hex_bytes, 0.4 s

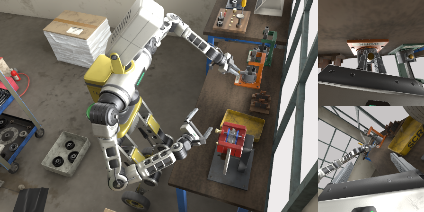R 104 1061 784, 58 6 81, 54 72 -44, 110. L 348 1157 1195, 73 68 -6, 34 -27 90, 20. Base. Camera 1989, -8 76 64, 100 10 0

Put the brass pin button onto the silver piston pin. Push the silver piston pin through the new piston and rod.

8008008008008008000007A97FB84E800800800FF3800800800
